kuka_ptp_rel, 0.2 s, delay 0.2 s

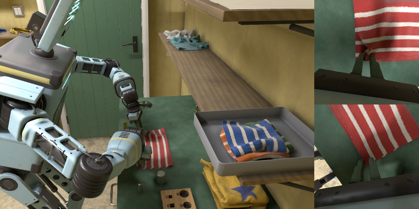R joints 89 43 -93 111 -112 62 0, 440 -125 824, 11 29 -95, 94 -34 0, 15. L joints 88 40 -91 113 -124 76 62, 454 148 830, 22 -6 -97, -25 -97 0, 18. Torso joints 453. Base. Camera 411 -1012 1600, 10 88 -47, 99 -12 0

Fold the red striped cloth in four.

R: GRIP(25.7)
L: PTP_REL {A1 0.03, A2 0.56, A3 0.08, A4 0.23, A5 0.14, A6 -0.11, A7 -0.32}
L: GRIP(32.7)
